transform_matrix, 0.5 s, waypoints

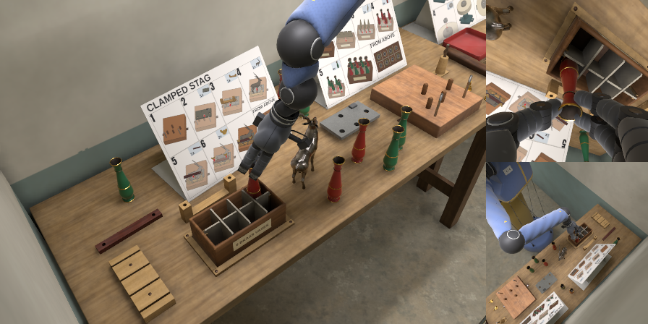R 741 -81 986, 39 9 -92, -21 98 0, 15, tips 0 -18 177, 15 19 178, -15 20 178. Base. Camera 280 539 1748, 45 -56 -70, -81 -58 -5
matrix: -0.897 -0.209 0.389 0.741 -0.190 0.978 0.088 -0.081 -0.399 0.005 -0.917 0.986; gripper: 0.015; thumb: 0.000 -0.018 0.177; index: 0.015 0.019 0.178; middle: -0.015 0.020 0.178
base: 0.000 0.000 0.000

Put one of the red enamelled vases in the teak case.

matrix: -0.920 -0.205 0.333 0.738 -0.190 0.979 0.077 -0.083 -0.342 0.008 -0.940 1.049; gripper: 0.000; thumb: 0.000 -0.010 0.174; index: 0.015 0.013 0.176; middle: -0.015 0.012 0.176
